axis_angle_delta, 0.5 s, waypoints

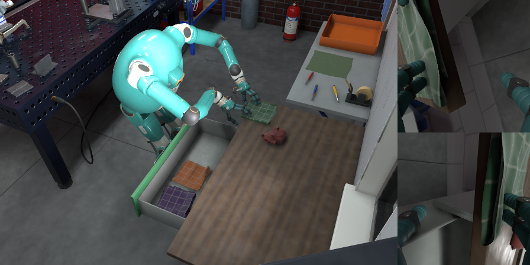R 545 20 751, 77 10 -63, 63 7 78, 94, tips 0 -56 146, 12 55 146, -12 55 146. L 562 153 751, 65 -43 -63, -53 33 -78, 94, tips 0 56 146, 12 -55 146, -12 -55 147. Base. Camera 973 -1387 2078, -32 64 -70, 91 41 -4

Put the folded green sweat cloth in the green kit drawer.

right position: -1.0 -0.2 -0.2; rotation: -0.06 0.20 0.98 2.9; gripper: 7.9; thumb: 0.0 0.0 0.0; index: 0.0 -0.4 0.0; middle: 0.0 -0.4 0.0
left position: -1.8 -0.1 -0.3; rotation: 0.20 0.06 0.98 2.7; gripper: 7.9; thumb: 0.0 -0.1 0.0; index: 0.0 0.3 0.0; middle: 0.0 0.6 0.1
base: 0.0 0.0 0.0
